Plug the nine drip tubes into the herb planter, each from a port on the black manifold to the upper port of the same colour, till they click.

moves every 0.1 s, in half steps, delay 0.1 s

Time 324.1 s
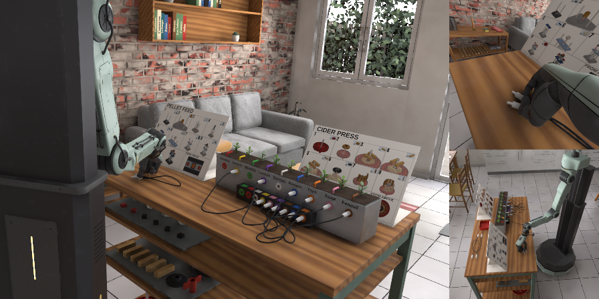C516 R423652665464593507518499598000t522549625i524572632m508552590r487548579e421595547

hold
Rt500498504
Rt500498504
hold
hold
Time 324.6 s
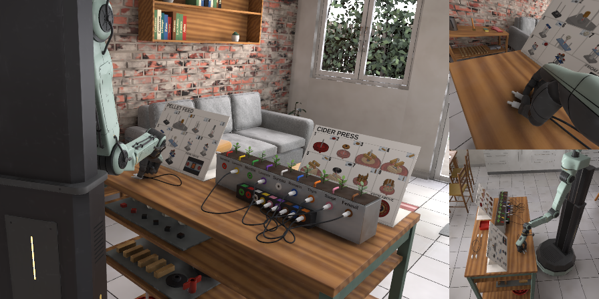C516 R423652665464593507518499598000t523551624i524572632m508552590r487548579e421595547

hold
Rt500493504
Rt500499502i501491496m500500498r500500499
Rt501506498i502485491m500499496r500500496
Rt502512495i504480488
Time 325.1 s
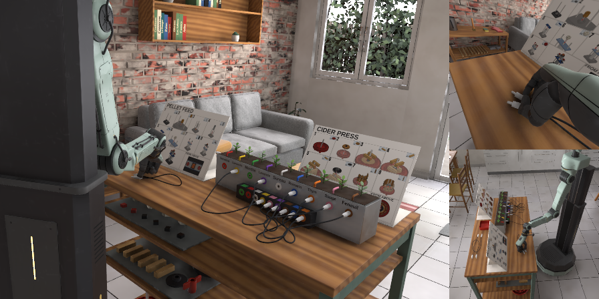C516 R423653665464593507518499598000t523551624i524569631m508552589r487548579e421595547

Rt502511496i503485491m500500496r500500496
Rt501508498i502488494m500500496r500500497
Rt501506499i502490496m500500496r500500497
Rt499494505i499502502m499500506r500500505
Rt499498505
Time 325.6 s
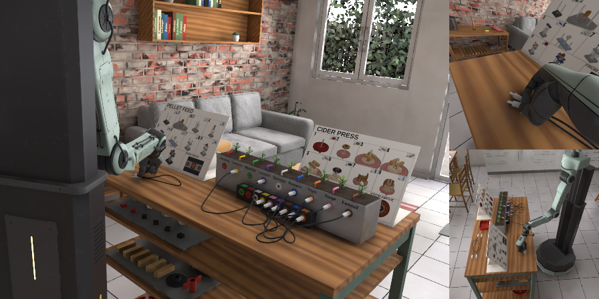C516 R423653665464593507518500598000t523552624i525566629m508552583r487548573e421595547

Ri499502501
Rt499496504i500499500r500500502
Rt501501501i502491496m500501498r500500499
Rt501507497i503484491m501500496r500500496
R491510489t502512494i504481488
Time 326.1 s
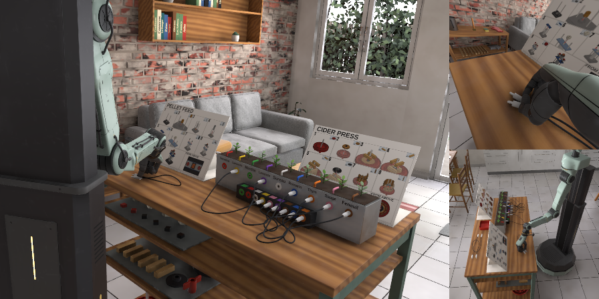C516 R423653665464593507518499598000t523553624i525567631m508552588r487548578e421595547

R488502478i502483489m500500496r500500496
R488496466t501509496i500486492m500500496r500500497
R491494458t502508497i502489494m500500496r500500497
R493494458t502509496i502488494m500500496r500501497
R492502456t501510495i500488493
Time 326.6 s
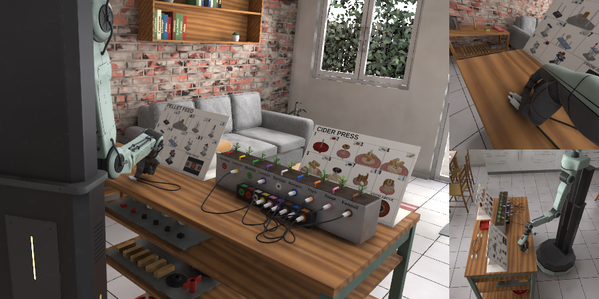C516 R421651657464593507518500598000t523552626i529564630m508552582r487548572e419597538

R494506463t502511494i500487492m500501497r500501498
R495504482t503512493i503486491r500502498
R497504494499500501500t503513493
Ri503485491
Rt502512493i502486491m500501498r500501498
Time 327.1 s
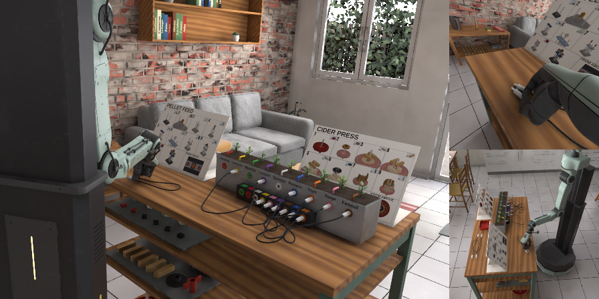C516 R420652651464593507518500598000t522552627i526564630m508553578r487551569e418597533

R500500500500500500500t502507496i502491494m500500497r500501497
Rt501503498i501495497m500501497
Rt500498500i499500499m500501497r500501497
Rt499497501i498501500m500501500r500500501
Rm500499503r500499503
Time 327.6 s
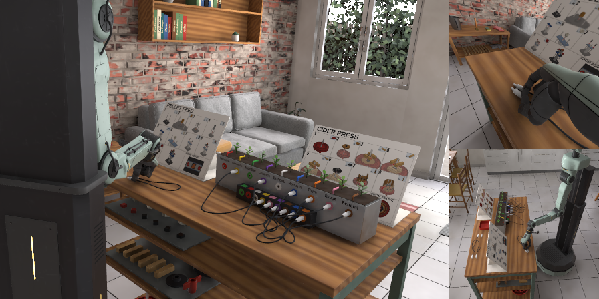C516 R420652651464593507518500598000t522550626i526565631m508555574r487552565e418597533

Rm500498505r500498505
Rt500498500i500501499m500499505r500498504
Rt500493501i499506500m500499506r500498505
Rt500487501i498512500m500499508r500499507
Rt500487502i499513501m500500509r500499507
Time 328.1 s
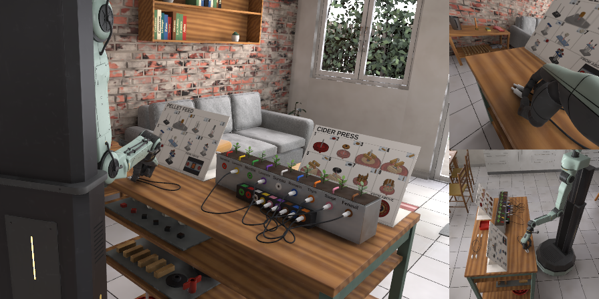C516 R420652651464593507518500598000t522544628i525569630m508552582r487549573e418597533

Rt500492500i498510500r500499506
Rt500497500
Rr500500501
Ri500499500
Ri500498500
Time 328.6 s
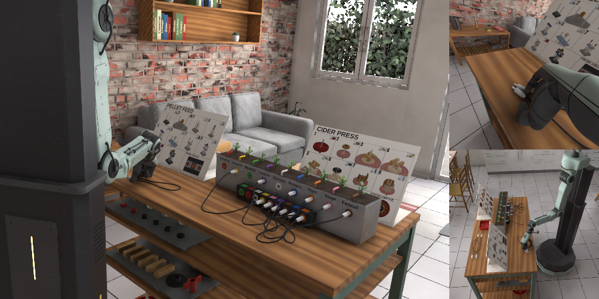C516 R420652651464593507518500598014t522534628i523581630m508553590r487548580e418597533

Rt500501500i500497500
R500494500
R500480500
R507468498
R522462491
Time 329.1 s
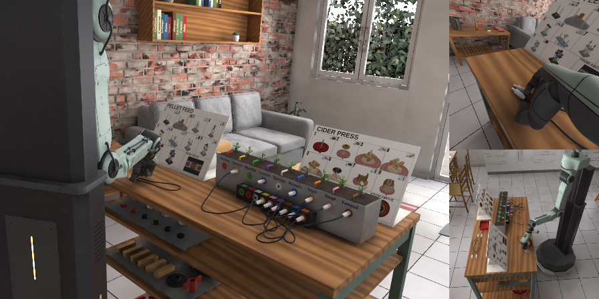C516 R420649651464593507518500598012t522535628i523578630m508553590r487548580e418597533

R532464487
R532470487
R528480488
R520486491
R511492494
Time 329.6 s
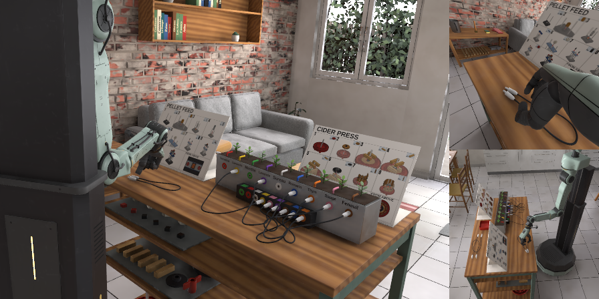C516 R428641647464593507518500598012t522535628i523578630m508553590r487548580e419597532

hold
hold
hold
hold
R514508505497502494500
R530520509494504489500
